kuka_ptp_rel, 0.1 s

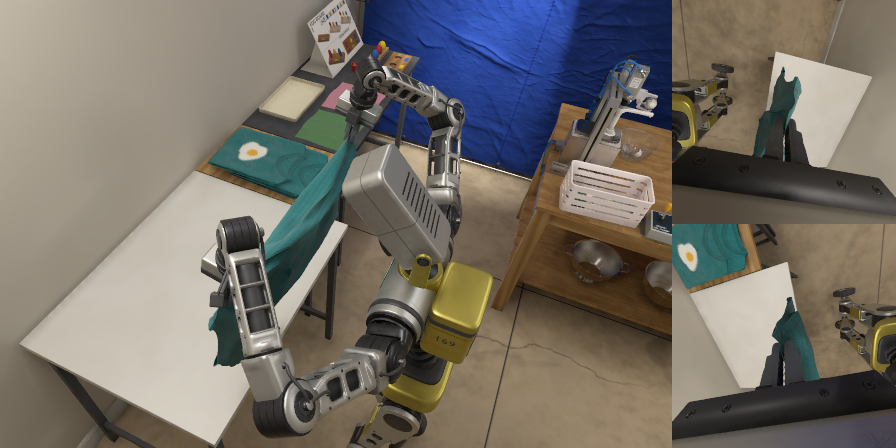R joints 155 56 -108 96 -58 113 -48, 351 -298 558, 20 0 -98, -98 1 -20, 4. L joints 154 56 -107 96 -58 112 132, 354 290 557, 21 0 -98, 98 -1 21, 5. Torso joints 485. Base. Camera -45 737 1385, 26 -63 -73, -91 -42 4

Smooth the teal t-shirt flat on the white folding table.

R: PTP_REL {A1 -0.02, A2 -0.20, A3 0.02, A4 -0.32, A5 0.01, A6 0.08, A7 -0.12}
R: GRIP(0.0)
L: PTP_REL {A1 -0.01, A2 -0.19, A3 0.01, A4 -0.32, A5 0.01, A6 0.08, A7 -0.12}
L: GRIP(0.0)
SET_torso({t1 -4.8})
SET_base({forward -0.3, left 0.0, turn_left 0.00})
